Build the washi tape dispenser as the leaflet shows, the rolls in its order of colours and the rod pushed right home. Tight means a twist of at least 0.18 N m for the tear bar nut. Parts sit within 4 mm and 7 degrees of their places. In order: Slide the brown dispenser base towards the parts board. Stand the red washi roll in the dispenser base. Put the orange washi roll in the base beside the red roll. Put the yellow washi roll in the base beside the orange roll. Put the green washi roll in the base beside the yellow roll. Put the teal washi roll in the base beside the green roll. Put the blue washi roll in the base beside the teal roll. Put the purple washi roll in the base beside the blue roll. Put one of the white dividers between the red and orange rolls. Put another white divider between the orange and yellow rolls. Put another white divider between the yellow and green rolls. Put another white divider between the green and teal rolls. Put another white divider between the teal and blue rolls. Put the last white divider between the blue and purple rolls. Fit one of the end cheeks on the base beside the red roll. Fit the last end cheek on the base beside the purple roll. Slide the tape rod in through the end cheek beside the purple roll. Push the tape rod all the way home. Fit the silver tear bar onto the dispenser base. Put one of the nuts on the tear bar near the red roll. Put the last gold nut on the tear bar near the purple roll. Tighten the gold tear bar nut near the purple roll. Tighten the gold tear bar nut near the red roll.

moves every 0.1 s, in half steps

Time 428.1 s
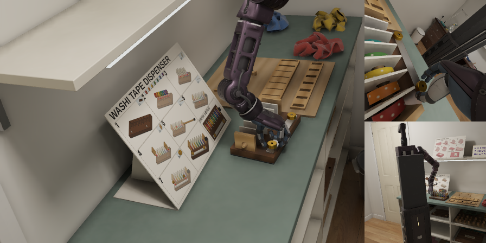C532 R539683499500600495600500510031t513518604i520562606m505561605r492534554l482533548e543583515

R499500498500380500500l501499502
R501500496500380498500l500500501
R501498496502378500500l501500501
R501498496500380500500
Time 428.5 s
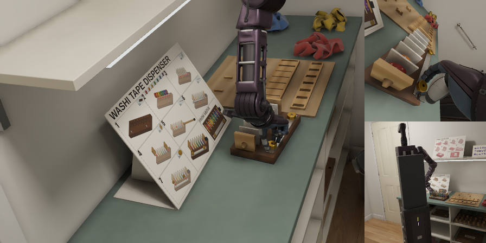C532 R539683499504600497554500584031t513518604i520562606m505561605r492534555l482533550e539582509

R501500494500388500500
R503500497500432500500e493498488
R502500499500476500500
hold
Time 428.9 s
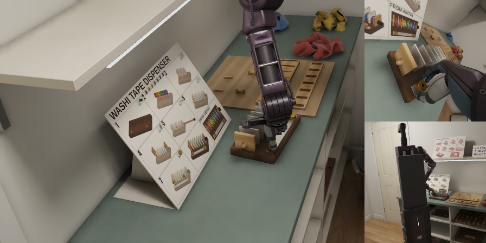C532 R539683499505600500504500600031t513518604i520562606m505561605r492534555l483533550e537581506

R500500498
hold
hold
hold
hold
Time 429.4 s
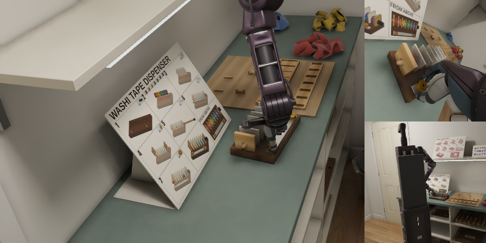C532 R539683499505600500504500600031t513518604i520562606m505561605r492534555l483533550e537582506

R502498499502504500500t500504500i500494500m500495500
R502498499502508500500
R502500499500510500500t500504500i500494500m500495500
R502500499500512500500t500504500i500495500m500495500
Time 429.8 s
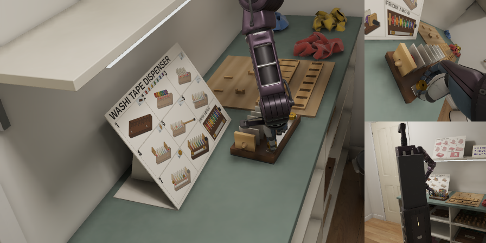C532 R539683499505600500510500599023t513521604i520556606m505556605r492534556l483533550e538582506

R502498499500524502500i500499500
R502498499500540502500t500502499i500497499m500499499
R502500499500572500500t501507498i499494498m500497498r500500498l500500499
R502500500500602500500t502510498i499493498m500496498l500500498
